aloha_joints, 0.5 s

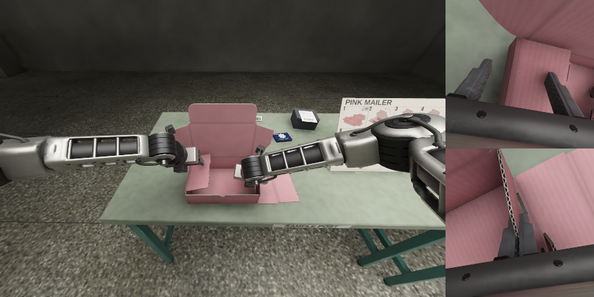R joints 82 23 -119 97 -136 65 -72, 491 -106 23, 49 -11 -87, -22 -98 0, 2. L joints 76 41 -97 109 -135 63 -97, 498 119 101, 51 -13 -85, 0 -99 14, 74. Torso joints 449. Base. Head 0 43. Camera 121 0 527, 73 0 -68, 0 -100 0
[1.330, 0.714, -1.700, 1.901, -2.356, 1.094, -1.700, 0.67, 1.426, 0.400, -2.070, 1.692, -2.380, 1.141, -1.257, 0.02, 0.449, 0.000, 0.000, 0.000, 0.000, 0.751]

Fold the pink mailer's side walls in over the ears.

[1.266, 0.610, -1.755, 1.795, -2.446, 1.125, -1.673, 0.44, 1.408, 0.395, -2.079, 1.677, -2.397, 1.127, -1.247, 0.00, 0.448, 0.000, 0.000, 0.000, 0.001, 0.749]
